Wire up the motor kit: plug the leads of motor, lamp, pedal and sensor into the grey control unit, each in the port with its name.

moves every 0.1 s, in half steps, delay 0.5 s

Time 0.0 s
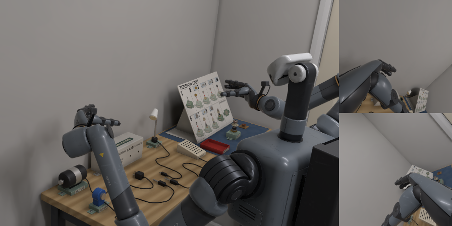C520 R566617653404509526526493596096t517487622i529606624m506607625r482607621e672573585 L458625572560514579579508439096t517513622i529394624m506393625r482393621e505687490

hold
B501500504
B502500515
B504500531
R496500498 L497500497 B506500547
R493500498 B508500559
L495502497 B509501567
R497500500 L497502497 B510501571
B511501572
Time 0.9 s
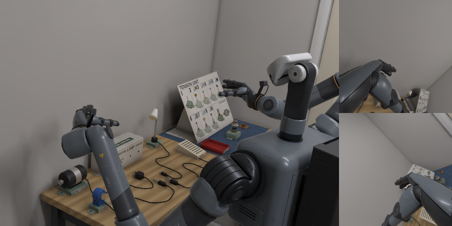C520 R562617652403508524523493597096t517487622i529606623m506607625r482607621e671573586 L457625569558514580580508441096t517513622i529394624m506393625r482393621e505687489

B510501570
B509501566
B508501558
B507500546
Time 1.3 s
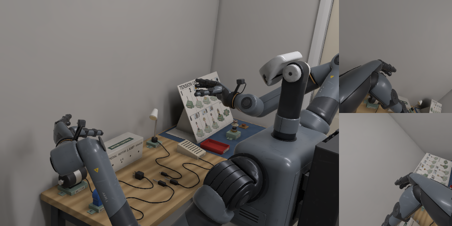C520 R534617645401509506505493600096t517487622i529606623m506607625r482607621e655573599 L445625544542514589590508456096t517513622i529394624m506393625r482393621e507687475

L501498502 B505500532
R504500502 L501498504 B503500517
R507500505 L502498506
hold
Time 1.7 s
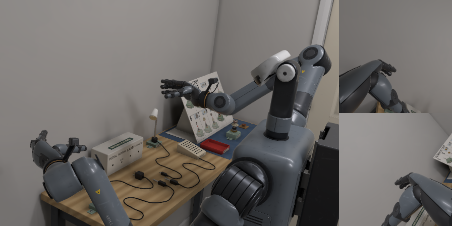C520 R504617631401509486485493599096t517487622i529606623m506607625r482607621e632573612 L438625514523514596597508476096t517513622i529394624m506393625r482393621e513687459

hold
L500500500
hold
hold
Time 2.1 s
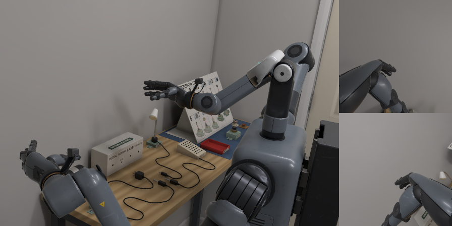C520 R492617624403509477477493597096t517487622i529606623m506607625r482607621e619573616 L437625502515514598598508484096t517513622i529394624m506393625r482393621e517687452

hold
hold
Rm500499500
Rm500485500r501492501
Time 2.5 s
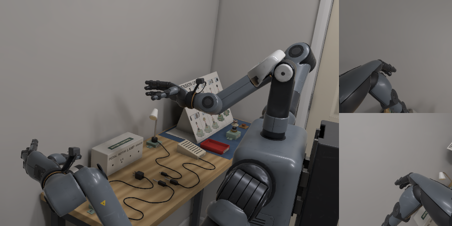C520 R493617625403509478477493597096t517487622i529606623m506607625r482607621e619573616 L437625503515514598598508484096t517513622i529394624m506393625r482393621e517687452

Rm500453486r503463497
Ri500499500m500444466r505437472
Rm500455454r504444451
Rm500480463r502469454
Rm500494481r500493473
Rr500499491
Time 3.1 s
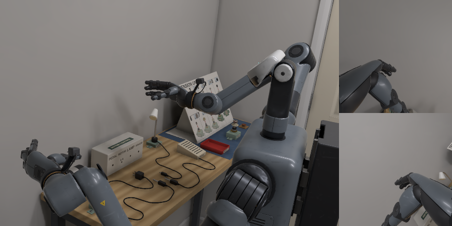C520 R493617625403509478477493597096t517487622i529606623m506604625r482606621e619573616 L437625503515514598598508484096t517513622i529394624m506393625r482393621e517687452

Rr500500495
R501502504496496498500t500505502i499490502r500501496
R504506507487488498500t500511502i498484502e527526516
R505512512479480491500i499485501e541540520
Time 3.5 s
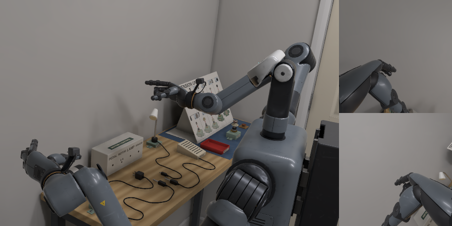C520 R493617625403509478477493597071t517487622i529605624m506545582r487540579e619573616 L437625503515514598598508484096t517513622i529394624m506393625r482393621e517687452

R506518516473474484500t500510501i499489500
R506520519469474479500t500511500i499490500
R504518515476482478500t500510500i499490500
R502514512483490477500t500510500i500496500
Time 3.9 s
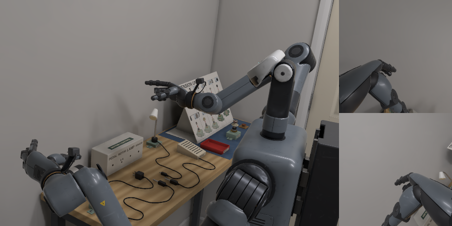C520 R493617625403509476476494597070t517488622i529603624m506544576r487540568e620573616 L437625503515514598598508484096t517513622i529394623m506393625r482393621e517687452

R502512509488492479500t500510500i500496500
R502512509488494479500t500504500i500495499m500500499r500500499
R502514509484494472500t501514499i499482497m500500497r500500497
R501522510481496459500t500499500i500499500m500500499r500499500e483514520
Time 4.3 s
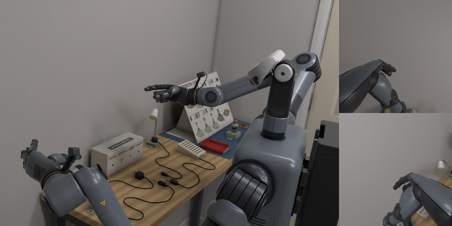C520 R495621627410511458460515590047t517501624i527586625m506544575r487541567e629583620 L437625503515514598598508484096t517513622i529394624m506393625r482393621e517687452

R501526510479502450500t500500499i500501500r500500501
R501528510483508446500t499496500i501509501
R499530508490514445500m500500501
R499532508496520446500
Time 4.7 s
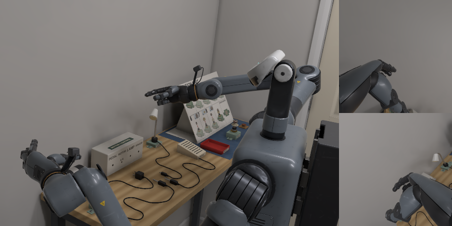C520 R495624629415519451458532585032t517512624i526578625m506544575r487541567e633595626 L437625503515514598598508484096t517513622i529394624m506393625r482393621e517687452

R499536508501526449500
R495542507508530451500
R494548505516534457500
R491554502523538462500
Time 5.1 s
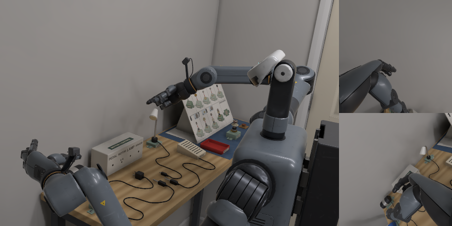C520 R496631631424539447475557578029t517514623i526575625m506544574r487540567e627596630 L437625503515514598598508484096t517513622i529394623m506393625r482393621e517687452

R490560501531538471500e403526522
R489566499537538479500
R489568496543538489500
R489568493547536500500
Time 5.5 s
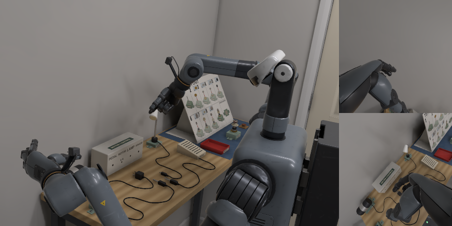C520 R496639633436565460512560579030t517514624i526578625m506544575r487540567e612600639 L437625503515514598598508484096t517513622i529394624m506393625r482393621e517687452

R489566493545532509500
R491566492543530516500
R488570492533520514500
R485576495
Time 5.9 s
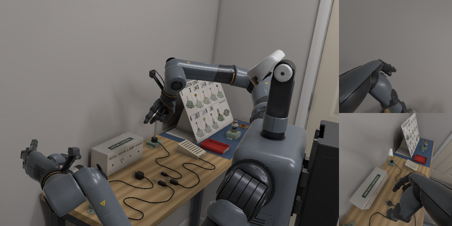C520 R495653635446584492546538580030t517514624i526578625m506544575r487540567e593606644 L437625503515514598598508484096t517513622i529394623m506393625r482393621e517687452

R486570499
R490554501
R496532498
hold
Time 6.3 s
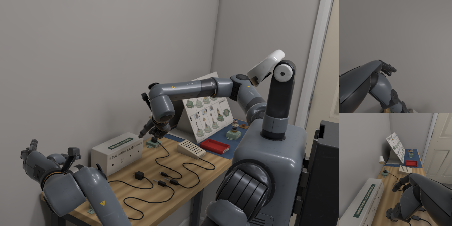C520 R493667636446577533565514575030t517514624i526578625m506544575r487540567e575613644 L437625503515514598598508484096t517513622i529394623m506393625r482393621e517687452

hold
hold
R500502500
R501518492
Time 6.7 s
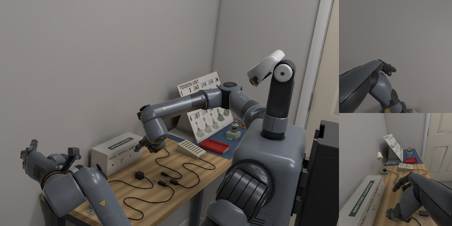C520 R490681636445573540567511573030t517514624i526578625m506544575r487540567e568621643 L437625503515514598598508484096t517513622i529394623m506393625r482393621e517687452

R501538483
R501554473501500502500
R501564467
R502558472
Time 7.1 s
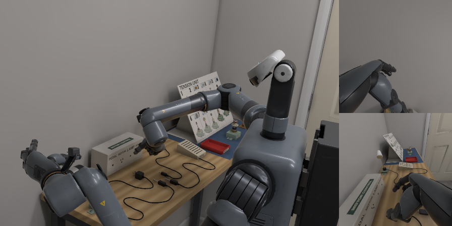C520 R490682635445573539567511573030t517514624i526578625m506544575r487540567e568622643 L437625503515514598598508484096t517513622i529394623m506393625r482393621e517687452

R503542479e482516491
R504520489e488498495
R502504496
hold
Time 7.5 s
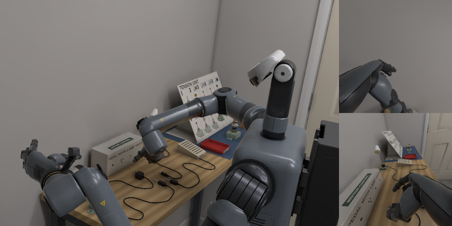C520 R490691631444573540567511573030t517514624i526578625m506544575r487540567e565626642 L437625503515514598598508484096t517513622i529394623m506393625r482393621e517687452

R500500500
R500502503t500504500i500498500
R501514517t500506500i499495500
R504526533500498500500t500506500
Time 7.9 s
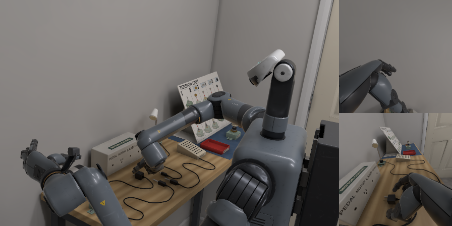C520 R490699628444573540567511573030t517514624i526578625m506544575r487540567e560630640 L437625503515514598598508484096t517513622i529394624m506393625r482393621e517686452

R504534533i499496500
R502536524498498501500t501504500i500497500m500500499r500500499
R501532510t500501500i500499500m500499500
R501528502t500503500i500497500m500500499
R500516500t500499500i500500501m500500501
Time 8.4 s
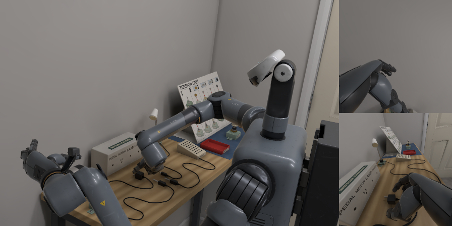C520 R490700629444573540567511573027t517517624i526576625m506544575r487540567e561630640 L437625503515514598598508484096t517513622i529394624m506393625r482393621e517687452

hold
Rt500499500i500501500r500500501
hold
Rt500503500i500495500
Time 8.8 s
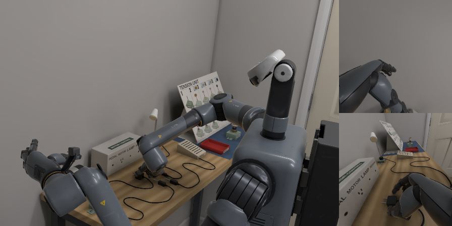C520 R491708634443573539566512574020t517521624i526571625m506544574r487541566e563632641 L437625503515514598598508484096t517513622i529394623m506393625r482393621e517687452

R500500500500502500500t500506500
Ri500495500
Rt500505500i499493500
Rt500505500i499493500
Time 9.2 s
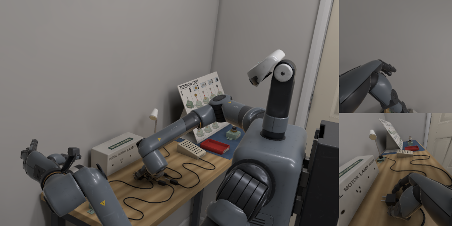C520 R491710634443573539566512574020t517521624i526571625m506544575r487540566e563633640 L437625503515514598598508484096t517513622i529394623m506393625r482393621e517687452

Rt500501499i500498499
Rt501505499i500495498m500500499r500500499
Rt501509498i499492497m500500497r500500497
R500498500500498500500t501511497i499490496
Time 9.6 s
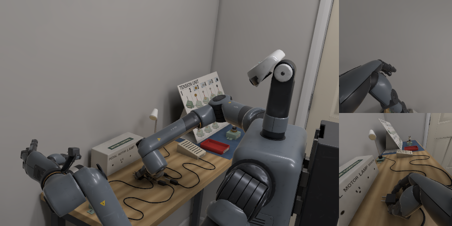C520 R491710634444573539566512574014t517525624i525567625m506544575r487540567e562633640 L437625503515514598598508484096t517513622i529394624m506393625r482393621e517687452

R500480500i499490497m500500497r500500497
R501462502500500500500t501511497i499489497m500500497r500500497
R495454512500506500500m500500497r500500497
R487458524500510500500t503511498m500500497r500500497
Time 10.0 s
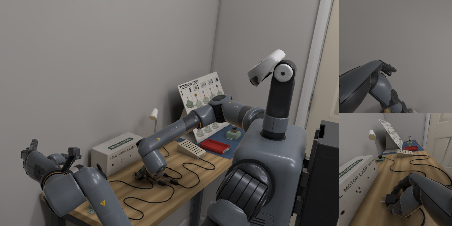C520 R491710634444573539566512574012t517526624i525565625m506544575r487540567e562633640 L437625503515514598598508484096t517513622i529394624m506393625r482393621e517687452

R479482528500510500500
R477510522m500500497r500500497
R480516514
R487506509
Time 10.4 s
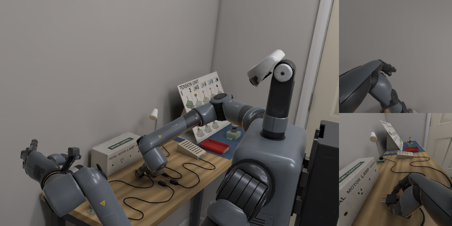C520 R491706634443573539566512574010t516527623i525564625m506544571r487541563e563631641 L437625503515514598598508484096t517513622i529394624m506393625r482393621e517687452

R490498506m500500497r500501498
R493498504
hold
Rm500501498r500501499
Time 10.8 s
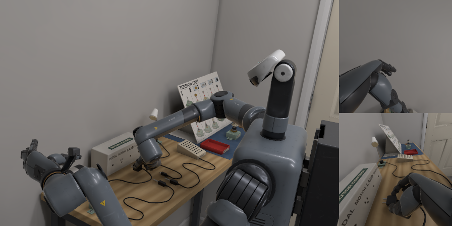C520 R487702640446573542570512570010t516527623i525564625m506544568r487541560e562630641 L437625503515514598598508484096t517513622i529394624m506393625r482393621e517687452

hold
hold
R517492489500500506500
R532488478498498510500
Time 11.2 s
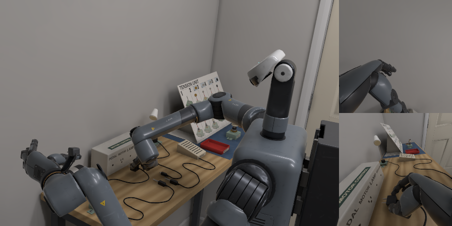C520 R485702641446573542570512570010t516527623i525564625m506544565r487541557e561630640 L437625503515514598598508484096t517513622i529394623m506393625r482393621e517687452

R532498476496494520500
R523512478495490525500
R514524486497494518500
R505530493499498508500
R500534497
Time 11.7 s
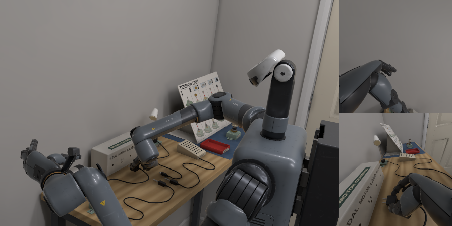C520 R486702640445572542570513570010t516527623i525564625m506545563r486542556e562630641 L437625503515514598598508484096t517513622i529394623m506393625r482393621e517687452

R499530498t503508498i499491497
R500518500498498501500t501503499i500497499
Rt499500500i500501500
R501504502499500498500t499500500i500502500
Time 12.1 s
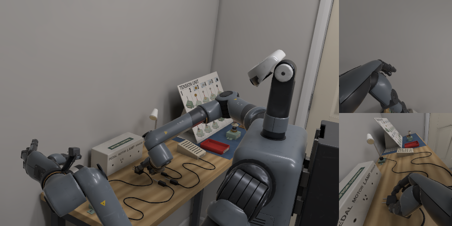C520 R491703636433564537564525573010t516527623i525564625m506545563r486542556e568630643 L438625503515514598598508484096t517513622i529394624m506393625r482393621e517687452

Rt499499500i500502500
Rt500498500i500503500
Rt501494500i501507500m500500502r500499502
Rt501490500i501511500m500499506r500499505
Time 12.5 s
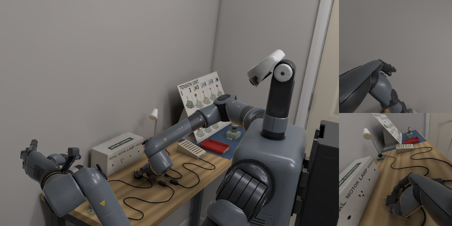C520 R490709635432563536563526574012t517526624i525563625m506545563r486542556e567633642 L437625502515514598598508484096t517513622i529394624m506393625r482393621e517687452

Rt501491500i501510500m500500507r500498506
R502496499m500500506r500498506
R507482496m500500506r500499505
R512466490500500497500m500499505r500500504
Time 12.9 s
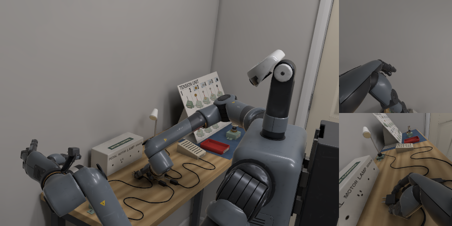C520 R490710635432564536563526573014t515525624i525566625m506545563r486542556e568633642 L437625503515514598598508484096t517513622i529394624m506393625r482393621e517687452

R507458478504500489500
R497458469506500479500
R488468468506500476500
R486480475504500480500
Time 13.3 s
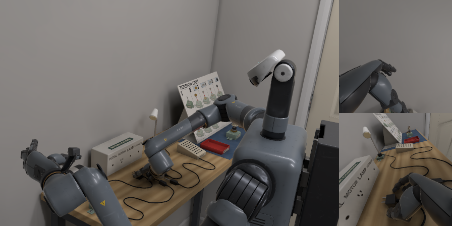C520 R490709635432564536563526573029t516516624i526577625m506545570r487540562e568633642 L437625503515514598598508484096t517513622i529394623m506393625r482393621e517687452

R493490485504500489500
hold
R501500502
hold
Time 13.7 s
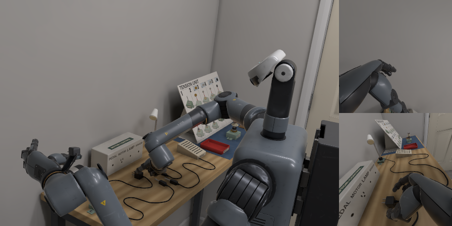C520 R492701631437568537565519574030t516515624i526578625m506544574r487540566e566630642 L438625503515514598598508484096t517513622i529394623m506393625r482393621e517687452

hold
hold
R500514518t500505500i499495500
R500526537498498501500
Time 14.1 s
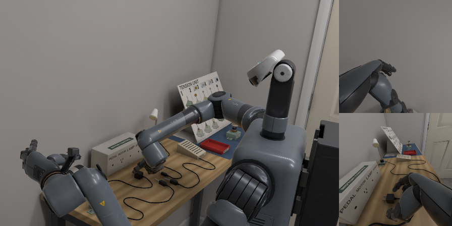C520 R490699627444573539566511574030t516515624i526578625m506544574r487540566e561629640 L437625503515514598598508484096t517513622i529394624m506393625r482393621e517687452

R501534538t500505500i499495500
R499536530500498500500
R499534514t501506499i500494499m500500499r500500499
R498528501t501500500i500498500m500500501r500500501
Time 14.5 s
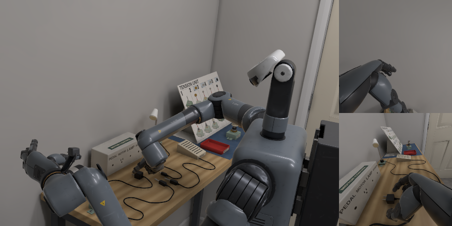C520 R490699628444573539566511574030t516515624i526578625m506544574r487540566e561629640 L437625503515514598598508484096t517513622i529394623m506393625r482393621e517687452

R500516497t501504499i500495499m500500499r500500499
Rt500499500i500502500m500500501r500500501
R501500502
hold
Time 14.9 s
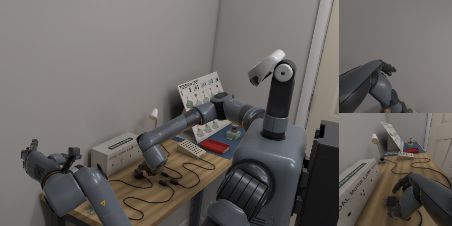C520 R490706635443573538565512575022t517520624i526573625m506544574r487540566e563631641 L437625503515514598598508484096t517513622i529394623m506393625r482393621e517687452

Rt500501500i500498500
Rt500504500i500496500
R502500499500502500500
Ri500497500
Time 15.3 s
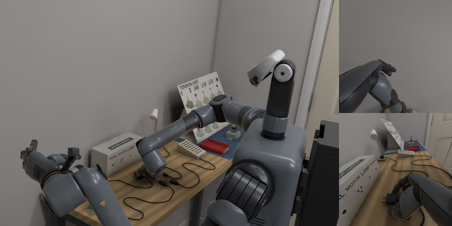C520 R490710635443573538565511575017t518523623i525568624m506544574r487540566e563633641 L437625503515514598598508484096t517513622i529394623m506393625r482393621e517687452

Rt500503500i500497500
Ri500497500
R500500500500498500500t500503500i500496500
Rt500501500i500499500
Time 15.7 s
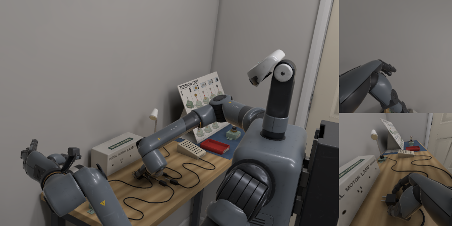C520 R490710635443573538565511575017t517523623i526569625m506544575r487540567e563633641 L437625503515514598598508484096t517513622i529394624m506393625r482393621e517687452

R500496500t500504499i500495499m500500498r500500498
R500478500t500509498i499492497m500500497r500500497
R498460501i499491497
R496454511500506500500t501510498i499490497m500500497r500500497
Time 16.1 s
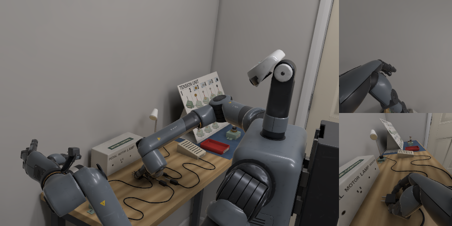C520 R490710635443573538565511575012t517526623i525566625m506544575r487540567e563633640 L437625503515514598598508484096t517513622i529394623m506393625r482393621e517687452

R490460519500512500500t502510498i499491498m500500497r500500497
R484486521500510500500m500500497
R479510518500506500500m500500497r500500497
R482514516
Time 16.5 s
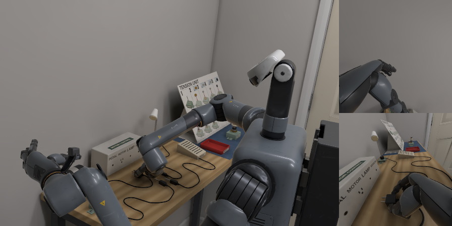C520 R490707635443573538565511575010t516527623i525564624m506544573r487540565e563632641 L437625503515514598598508484096t517513622i529394624m506393625r482393621e517687452

R487506509m500500497r500500497
R491500505
R494498502t503510498m500500497r500501498
R497498503
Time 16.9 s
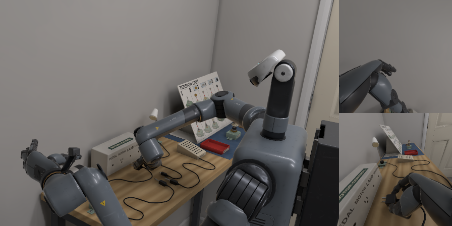C520 R488701639446573541570511571010t516528623i525564625m506544569r487540562e563629641 L437625503515514598598508484096t517513622i529394623m506393625r482393621e517687452

hold
Rm500501498r500501499
hold
R498500501
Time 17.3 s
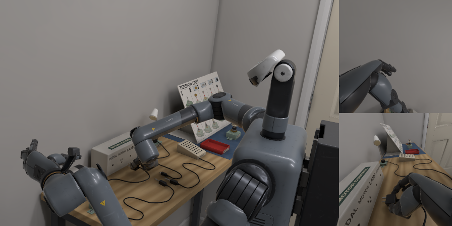C520 R485703641446573542570511570010t516528623i525564625m506544566r487540558e561631640 L437625503515514598598508484096t517513622i529394624m506393625r482393621e517687452

R488500508498500504500
R478500514496498508500
R476500518496498511500
R476500518498500510500
R482500513498500507500
R487500509
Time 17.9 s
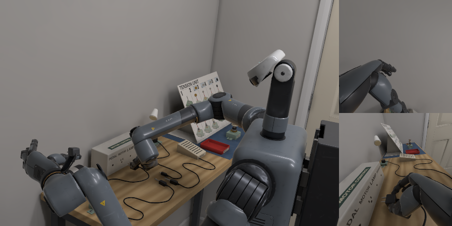C520 R485702641446573542570511570010t516528623i525564625m506545563r487542557e561630640 L437625503515514598598508484096t517513622i529394623m506393625r482393621e517687452

R488500508
R490498506
R493498504
hold
